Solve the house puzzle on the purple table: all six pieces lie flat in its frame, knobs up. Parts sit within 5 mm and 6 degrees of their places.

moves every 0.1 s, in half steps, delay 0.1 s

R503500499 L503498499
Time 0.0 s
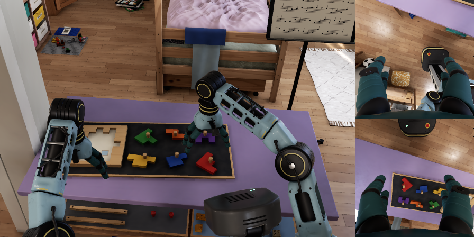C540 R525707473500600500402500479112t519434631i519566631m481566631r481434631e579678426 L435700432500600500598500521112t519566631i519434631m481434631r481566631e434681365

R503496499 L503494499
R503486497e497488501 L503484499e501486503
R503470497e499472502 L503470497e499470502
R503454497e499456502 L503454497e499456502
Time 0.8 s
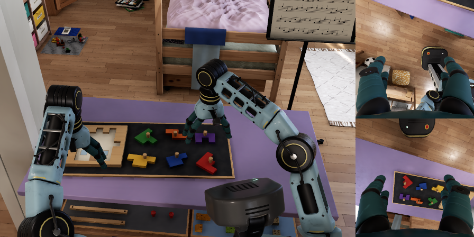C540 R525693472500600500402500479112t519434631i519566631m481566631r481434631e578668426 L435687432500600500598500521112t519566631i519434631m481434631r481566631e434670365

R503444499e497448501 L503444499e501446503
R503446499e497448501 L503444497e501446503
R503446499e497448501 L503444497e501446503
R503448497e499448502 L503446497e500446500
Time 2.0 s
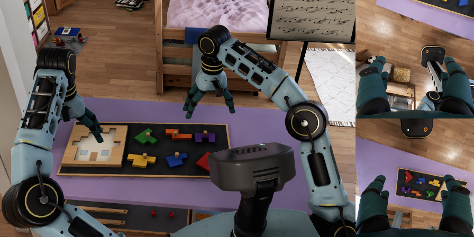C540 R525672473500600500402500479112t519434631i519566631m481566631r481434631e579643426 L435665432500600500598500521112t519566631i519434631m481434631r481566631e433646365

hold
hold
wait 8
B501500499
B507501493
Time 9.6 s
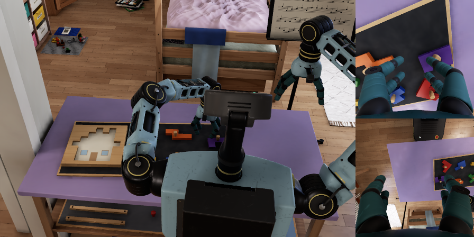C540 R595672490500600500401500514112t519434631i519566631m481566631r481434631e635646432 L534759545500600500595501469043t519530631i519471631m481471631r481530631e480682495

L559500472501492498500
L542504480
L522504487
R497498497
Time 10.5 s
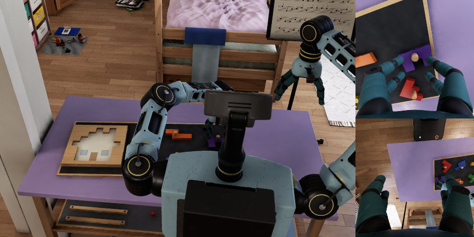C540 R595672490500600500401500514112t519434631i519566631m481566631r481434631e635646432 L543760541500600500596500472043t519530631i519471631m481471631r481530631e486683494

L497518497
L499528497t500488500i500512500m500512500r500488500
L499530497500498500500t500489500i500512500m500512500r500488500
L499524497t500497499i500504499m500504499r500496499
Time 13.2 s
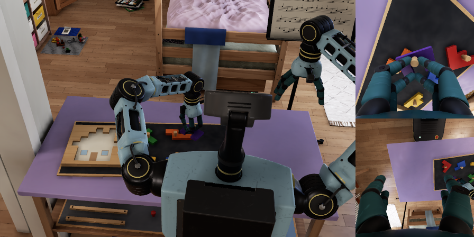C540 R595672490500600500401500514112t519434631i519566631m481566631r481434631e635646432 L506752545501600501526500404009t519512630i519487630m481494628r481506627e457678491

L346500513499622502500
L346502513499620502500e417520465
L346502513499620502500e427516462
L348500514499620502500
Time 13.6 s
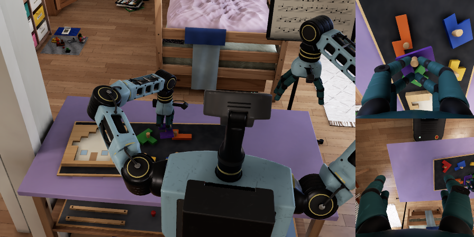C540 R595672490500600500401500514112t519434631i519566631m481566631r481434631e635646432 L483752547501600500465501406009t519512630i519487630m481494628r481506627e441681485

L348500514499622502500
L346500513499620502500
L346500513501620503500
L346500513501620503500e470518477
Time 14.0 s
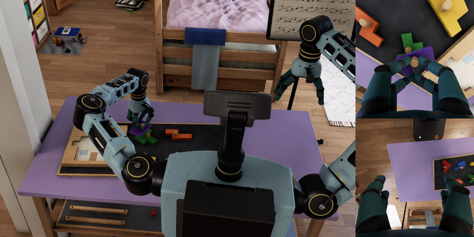C540 R595671490500600500401500514112t519434631i519566631m481566631r481434631e635646432 L454752550501600500408501460009t519512630i519487630m481494628r481506627e431685478

L350502513501620503500e482514486
L362508511501610503500
L380516510501594503500
L413526506501568503500
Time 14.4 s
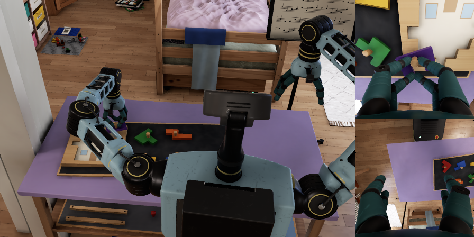C540 R595671490500600500401500514112t519434631i519566631m481566631r481434631e635646432 L434754552501600500401501515009t519512630i519487630m481494628r481506627e428688476

L447530504501542503500
L476526501
L490518498501508503500
hold
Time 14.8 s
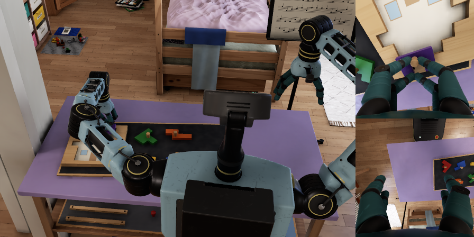C540 R595671490500600500401500514112t519434631i519566631m481566631r481434631e635646432 L427758553501600500406501533009t519512630i519487630m481494628r481506627e429691477

hold
L501500498
hold
hold
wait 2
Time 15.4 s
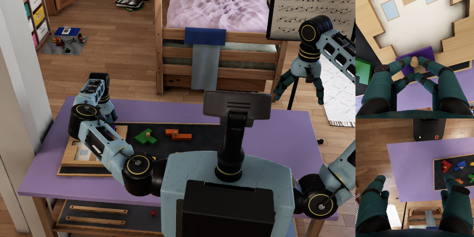C540 R595671490500600500401500514112t519434631i519566631m481566631r481434631e635646432 L427759553500600500406500533009t519512630i519487630m481494628r481506627e429691477

hold
L503496497
L505496498
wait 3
L501498496
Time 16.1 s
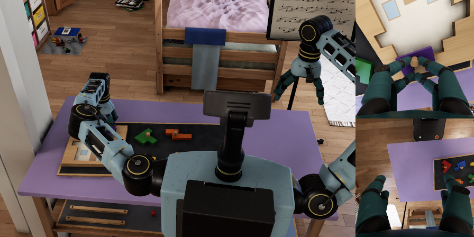C540 R595671490500600500401500514112t519434631i519566631m481566631r481434631e635646432 L427759553500600500406500533009t519512630i519487630m481494628r481506627e429691477

hold
L501498496497500501500
L501502498495500502500
L501504498494500504500
L501504498493498506500t500489496i500520491
L501504496
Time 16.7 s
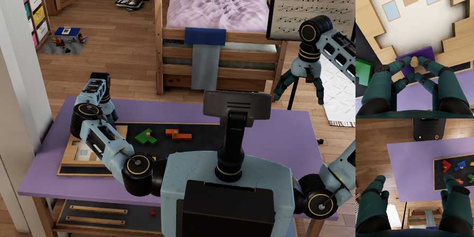C540 R595671490500600500401500514112t519434631i519566631m481566631r481434631e635646432 L427760553498600497406499533009t519512630i519487630m481494628r481506627e431691479

L501504496
L501506496499500502500
L501508498
L501510498
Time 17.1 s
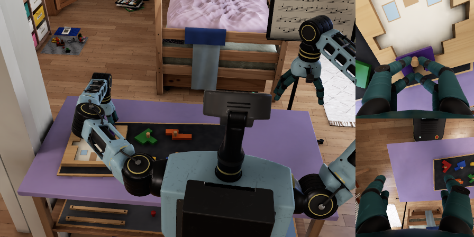C540 R595671490500600500401500514112t519434631i519566631m481566631r481434631e635646432 L427761553497600496406499533009t519513630i519487630m481494628r481506627e431692480

L501510498
L503510499
L503510499
L502508501
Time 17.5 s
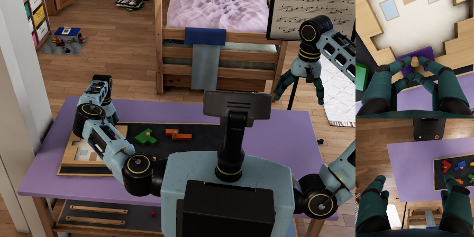C540 R595671490500600500401500514112t519434631i519566631m481566631r481434631e635646432 L427763553497600496406499533009t519513630i519487630m481494628r481506627e432693480

L502506501
hold
hold
hold
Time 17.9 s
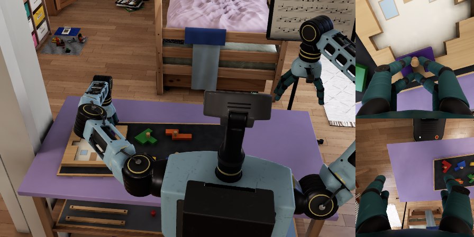C540 R595671490500600500401500514112t519434631i519566631m481566631r481434631e635646432 L427764553497600495406498533010t519513631i519487630m481494628r481506628e433693481

Lt500494498i500510496m500505498r500495498
L501502498500500500500t499500500i500501500m500501500r500500499
L501498498t500502500i500498500m500498500r500502500
L503490499t500504500i500496500m500496500r500504500
L509474495t500510500i500489500m500487501r500512501
L522458489t500517500i500482500m500481503r500518503
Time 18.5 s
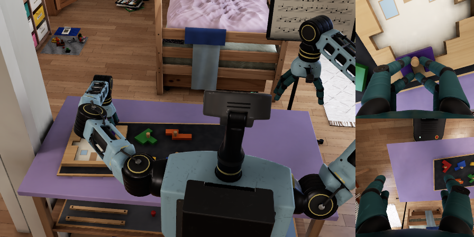C540 R595672491500600500401500514112t519434631i519566631m481566631r481434631e635646432 L427762553497600495406498533018t518518631i519483630m481490628r481510628e432693480

L551454475501496498500t500512500i500487500m500482502r500518502e480470479
L586458463503494499500i500492500m500487502r500513502e476468475
L617472450503492499500t500501500e476470473
L638484441501492498500m500496501r500504501
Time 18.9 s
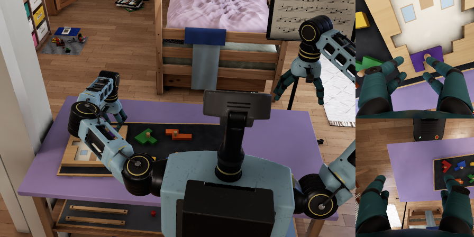C540 R595671490500600500401500514112t519434631i519566631m481566631r481434631e635645432 L443755547497600497404498530043t518530631i519470631m481472631r481528631e428688476

L648492437501492496500
L654496435501492496500
L655498435501490496500m500499500e516484513
L656498434501490496500
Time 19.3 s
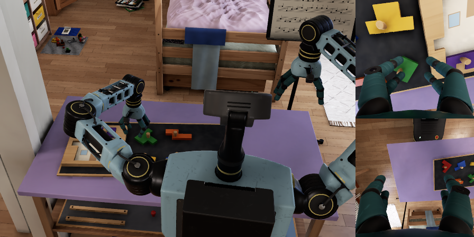C540 R595671490500600500401500514112t519434631i519566631m481566631r481434631e635645432 L465755538498600499403498525043t518530631i519470631m481471631r481529631e427685475

L654498433501490496500
L652502434500492496500
L641508440500492496500e551488540
L622514448500492496500e553490539
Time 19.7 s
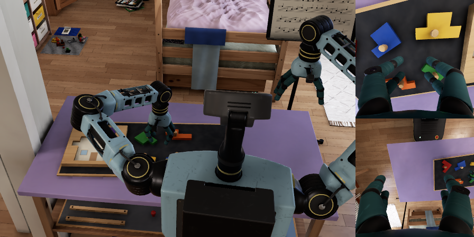C540 R595671490500600500401500514112t519434631i519566631m481566631r481434631e635645432 L490755528499600500402499520043t518530631i519470631m481470631r481529631e434683480

L587522460
L554528474
L527524487
L511518494
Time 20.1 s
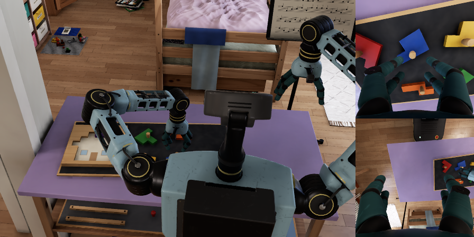C540 R595672490500600500401500514112t519434631i519566631m481566631r481434631e635646432 L502759523500600499402500518043t518530631i519470631m481470631r481529631e440683484

L503510497501500498500
hold
hold
hold
hold
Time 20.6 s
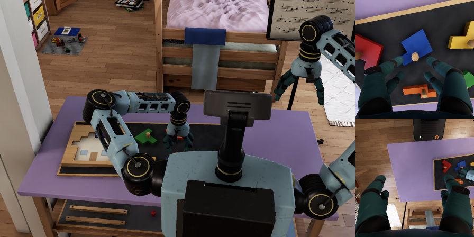C540 R595672490500600500401500514112t519434631i519566631m481566631r481434631e635646432 L503761523500600500402500518043t518530631i519470631m481470631r481529631e440683485

hold
hold
L498500499
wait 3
L499506497t500494500i500505500m500506500r500494500
L499514497t500488500i500511500m500512500r500488500
L499522497t500488500i500511500m500512500r500488500
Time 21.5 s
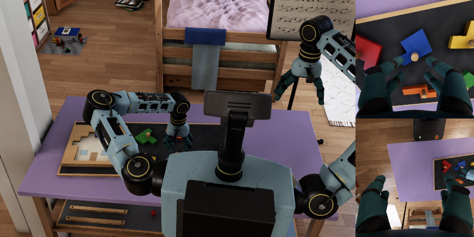C540 R595672490500600500401500514112t519434631i519566631m481566631r481434631e635646432 L502762523500600500402500518035t518525631i519474631m481474631r481525631e440684485

L500524496t500488500i500511500m500513500r500488500
L500518496t500490500i500511500m500511500r500490500
L501510498502498501500t500495500i500509500m500506500r500495500
Lt500496500i500504500m500505500r500495500
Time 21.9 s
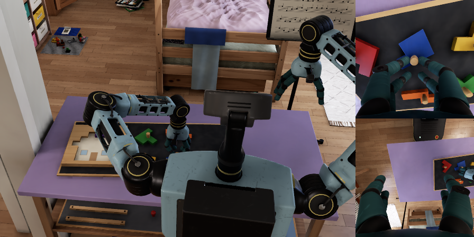C540 R595672490500600500401500514112t519434631i519566631m481566631r481434631e635646432 L502765523500600500402500517012t518513631i519485631m481488631r481513631e440685485

Lt500497498i500504498m500505498r500496498
L499500497500500500500t500491496i500512495m500512494r500488495
Lt500486494i500519491m500518491r500482491
Lt500487494i500520490m500516491r500484491
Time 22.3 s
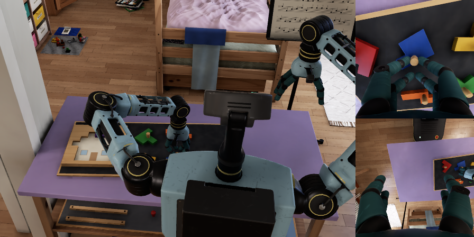C540 R595672490500600500401500514112t519434631i519566631m481566631r481434631e635646432 L502765523500600500401500517010t518512630i519485631m481495628r481506629e440685485

Lt500486494i500521490
Lr500486493
hold
hold
L500490500
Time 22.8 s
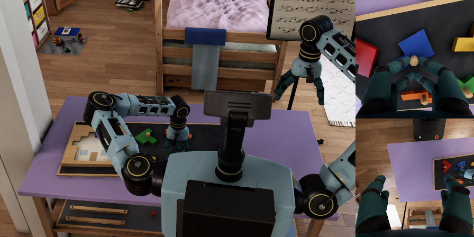C540 R595672490500600500401500514112t519434631i519566631m481566631r481434631e635646432 L502765523500600500401500517010t518512630i519486631m481495628r481506629e440685485

L498476499500498500500
L488458497500488500500
L474444494500474500500
L448438490500448500500e458476464
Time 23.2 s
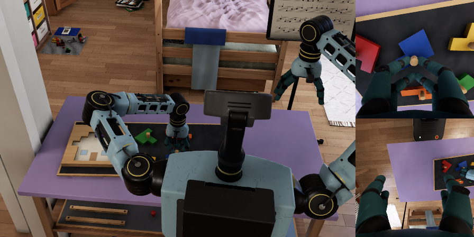C540 R595672490500600500401500514112t519434631i519566631m481566631r481434631e635646432 L500758522500600500400500507010t518512630i519486631m481495628r481506629e438683483

L424442485500424500500e443478449
L403456483500402500500
L392474480498390499500
L385488480497384501500
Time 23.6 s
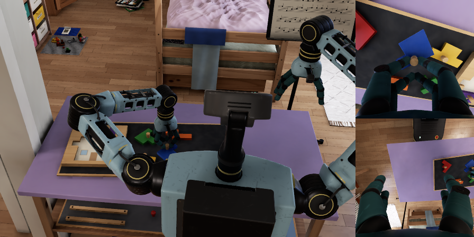C540 R595671490500600500401500514112t519434631i519566631m481566631r481434631e635646432 L486751520501600501408501461010t518512630i519486631m481495628r481506629e427682473

L385496482497382501500
L385498482499380502500
L383500479499380502500
L383500479499380502500
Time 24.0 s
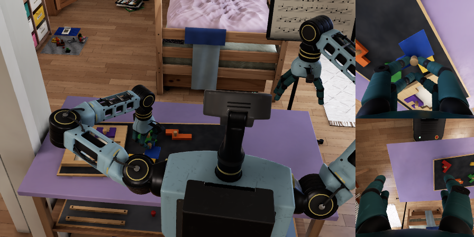C540 R595672490500600500401500514112t519434631i519566631m481566631r481434631e635646432 L464751517501600500463501407010t518512630i519486631m481495628r481506629e416688460

L383500479499382502500
L385500480499382502500
L383500479499382502500
L383502479499380502500
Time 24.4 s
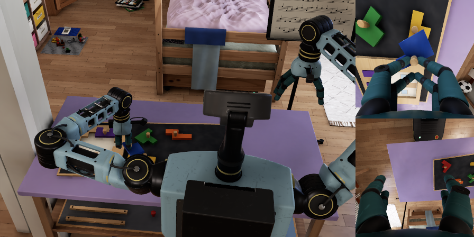C540 R595671490500600500401500514112t519434631i519566631m481566631r481434631e635646432 L444751514501600500531500405010t518512630i519486631m481495628r481506629e410695446

L385504480499382502500
L395512482499392502500
L408522482499406502500
L434532486499432502500
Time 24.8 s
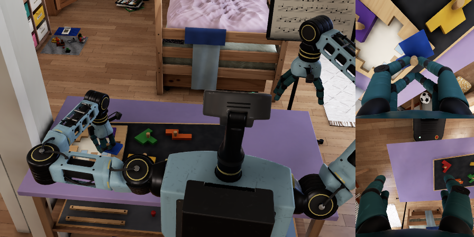C540 R595671490500600500401500514112t519434631i519566631m481566631r481434631e635646432 L427753511501600500580500440010t518512630i519486631m481495628r481506629e408699437

L461536491499458502500e501514487
L483530495499480502500
L495520496
hold
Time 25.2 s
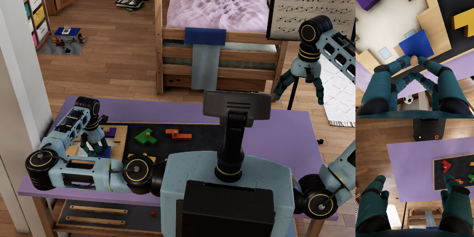C540 R595671490500600500401500514112t519434631i519566631m481566631r481434631e635646432 L423758511500600500587500451010t518512630i519486631m481495628r481506629e408701436

L501504498
L501500498
hold
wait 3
L503498497t500488495
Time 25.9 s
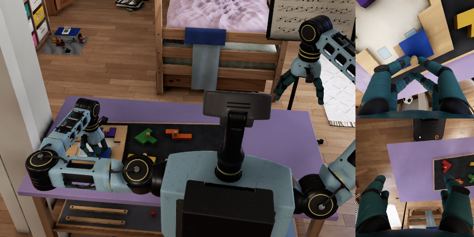C540 R595671490500600500401500514112t519434631i519566631m481566631r481434631e635646432 L423759510500600500587500451010t518512630i519486631m481495628r481506629e408701435

hold
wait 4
L501502498503498499500
L501506498
L501508496
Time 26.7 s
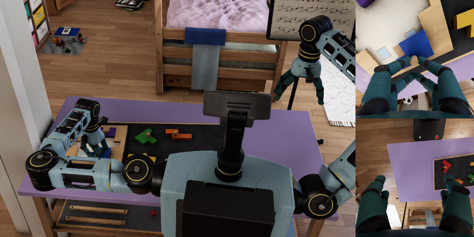C540 R595671490500600500401500514112t519434631i519566631m481566631r481434631e635646432 L423759510500600500588500452010t518512630i519486631m481495628r481506629e408701435

L503510497
L503512497
L503512497
L503510497
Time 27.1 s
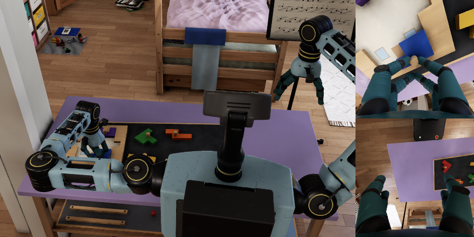C540 R595671490500600500401500514112t519434631i519566631m481566631r481434631e635646432 L424762510500600501588500452010t518512630i519486631m481495628r481506629e408701435

L503508497
L503506497
L501502496
hold
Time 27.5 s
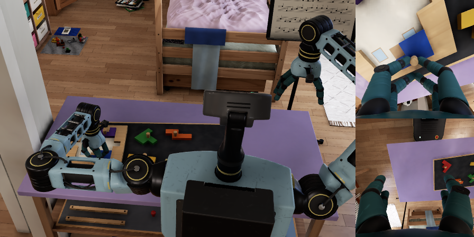C540 R595671490500600500401500514112t519434631i519566631m481566631r481434631e635646432 L424763510500600501588500452010t518512630i519486631m481495628r481506629e408701435

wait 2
Lt500494498i500511496m500507497r500493497
L503496499t500499500i500499500m500499500r500499500
L503492499t500502500i500498500m500498500r500502500
L503486499t500504500i500496500m500496500r500504500
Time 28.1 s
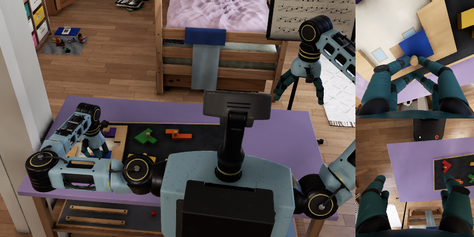C540 R595671490500600500401500514112t519434631i519566631m481566631r481434631e635646432 L424763510500600501588500452013t518513631i519483631m481493629r481507629e408701435

L503472497t500511500i500490500m500488501r500513501
L510460497t500517500i500484500m500480502r500520502
L530458499t500514500i500489500m500481502r500518502
L558464502t500508500r500513501
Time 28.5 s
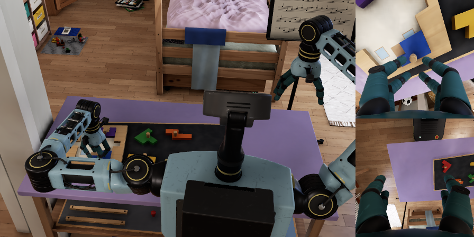C540 R595671490500600500401500514112t519434631i519566631m481566631r481434631e635646432 L426757510501600501588500452040t518528631i519471631m481478630r481523631e408701435

L595476504t500502500
L623488504m500497500
L642496506m500498500
L647500505498500499500r500501500
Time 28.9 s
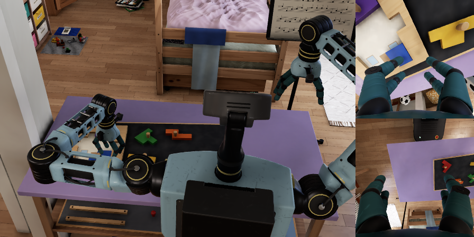C540 R595671490500600500401500514112t519434631i519566631m481566631r481434631e635646432 L447755512500600501588501452043t518530631i519470631m481471631r481529631e409697443

L639504504e528460585
L622510502e532458580
L586518500e527472561
L552522499
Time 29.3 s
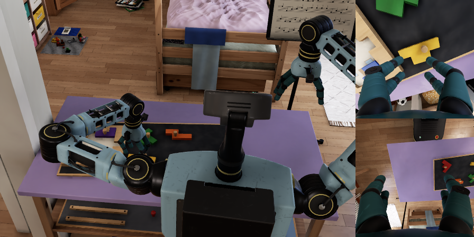C540 R595672490500600500401500514112t519434631i519566631m481566631r481434631e635646432 L465756512499600500588501452043t518530631i519470631m481471631r481529631e414690456

L524520499
L509516499
hold
hold
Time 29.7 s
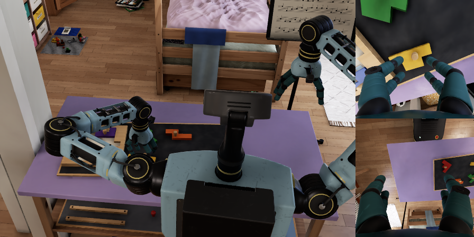C540 R595671490500600500401500514112t519434631i519566631m481566631r481434631e635645432 L468760512500600500588500452043t518530631i519470631m481471631r481529631e415690459

hold
hold
L501508498t500488500i500512500m500511500r500488500
L501518498
L501526498t500488500i500512500m500512500r500488500
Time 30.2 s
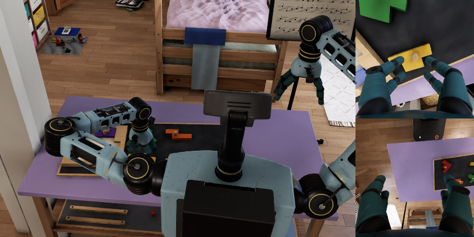C540 R595671490500600500401500514112t519434631i519566631m481566631r481434631e635645432 L468761512500600500588500452028t518522631i519477631m481477631r481522631e415690459

L501530498t500489500i500512500m500512500r500488500
L501522498t500498499i500503499m500503499r500497499
L501512498t500494498i500510497m500509497r500490497
Lt500499500i500502500m500501500r500498500
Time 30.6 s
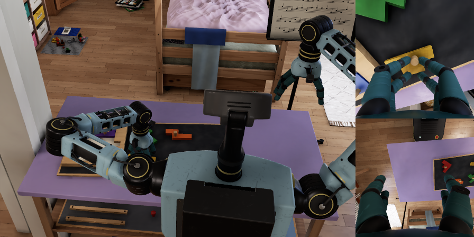C540 R595672490500600500401500514112t519434631i519566631m481566631r481434631e635645432 L468765513500600500588500452013t518515630i519485631m481486630r481514630e416691460

Lt500493498i500510497m500509497r500491497
Lt500489496i500517493m500514495r500486494
Lt500486494i500521490m500518492r500483491
Li500521490m500513493r500487493
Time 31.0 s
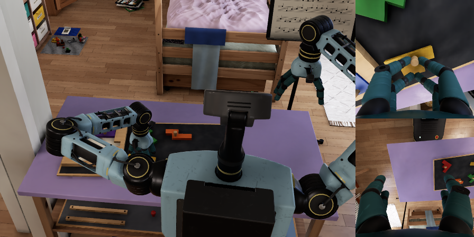C540 R595672490500600500401500514112t519434631i519566631m481566631r481434631e635645432 L468765512500600500588500452010t518513630i519487631m481494628r481505628e416691460

Lm500512494
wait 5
L499500497
hold
hold
L501490498
L498478499500502500500
L493458501500512500500
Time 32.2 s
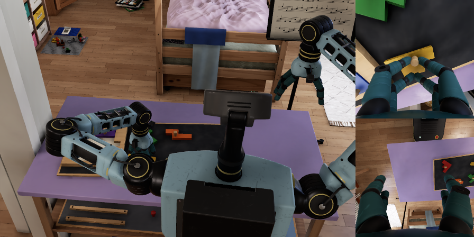C540 R595672490500600500401500514112t519434631i519566631m481566631r481434631e635645432 L468764512500600500588500452010t518513630i519487631m481494628r481505628e415691459

L485444505500528500500
L471438512502556501500
L457442517499582502500
L443458523499604502500
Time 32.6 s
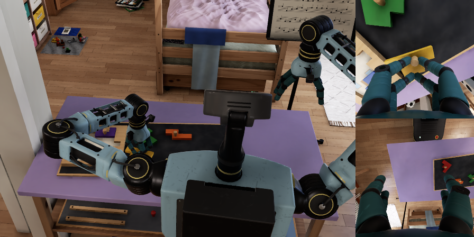C540 R595671490500600500401500514112t519434631i519566631m481566631r481434631e635645432 L462753515500600500565500424010t518513630i519487631m481494628r481505628e414691456

L434476525499616502500
L431488526500622500500
L429494527500626500500
L430498528501626503500
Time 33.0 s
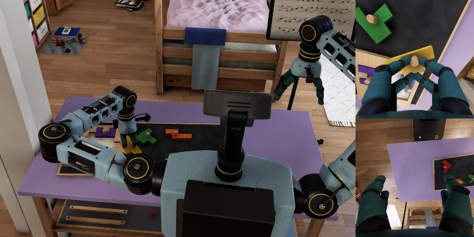C540 R595671490500600500401500514112t519434631i519566631m481566631r481434631e635645432 L450751520501600500499500400010t518512630i519487631m481494628r481505628e413692453

L430498528501626503500
L431498526501626503500
L431498526500626500500
L431498526502626501500
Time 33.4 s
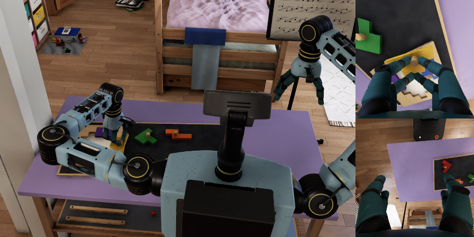C540 R595671490500600500401500514112t519434631i519566631m481566631r481434631e635645432 L440751524501600500439500421010t518512630i519487631m481494628r481505628e412693452

L430498528501626503500
Re497500501 L430498528501626503500e506492513
L433502527501624503500e507492516
L438510525501614503500e507492514
